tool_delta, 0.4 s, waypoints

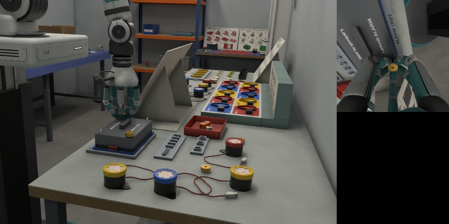R -135 297 1004, 0 100 -1, -6 1 100, 19, tips 0 -18 146, 17 -7 146, 11 14 146, -10 14 145, -17 -5 146. Base. Camera 1168, 1 28 96, 100 -4 0

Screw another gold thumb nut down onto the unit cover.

R500500500500500598485t500509495i488505493m493490494r506489494l513502493
